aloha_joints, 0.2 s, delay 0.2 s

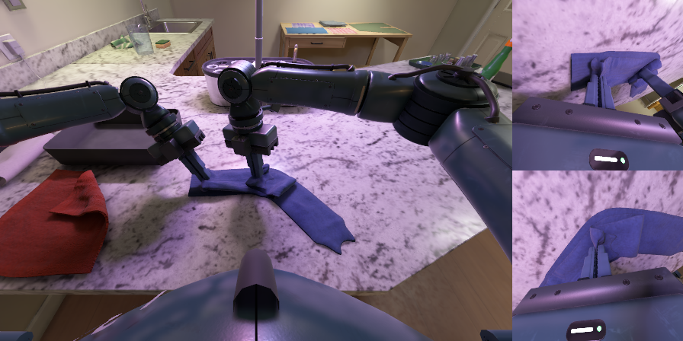R joints 94 8 -93 80 98 -99 103, 444 -2 942, -11 -16 -98, -49 -85 19, 4. L joints 93 48 -97 98 122 -72 47, 433 127 939, -23 -49 -84, 11 -87 48, 3. Torso joints 357. Base. Head 0 46. Camera 110 0 1287, 70 0 -72, 0 -100 0
[1.616, 0.835, -1.688, 1.712, 2.128, -1.263, 0.820, 0.03, 1.642, 0.131, -1.623, 1.403, 1.708, -1.725, 1.800, 0.03, 0.357, 0.000, 0.000, 0.000, 0.001, 0.798]

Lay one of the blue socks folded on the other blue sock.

[1.615, 0.836, -1.688, 1.712, 2.129, -1.262, 0.818, 0.00, 1.640, 0.131, -1.625, 1.406, 1.699, -1.719, 1.798, 0.05, 0.357, 0.000, 0.000, 0.000, 0.000, 0.798]
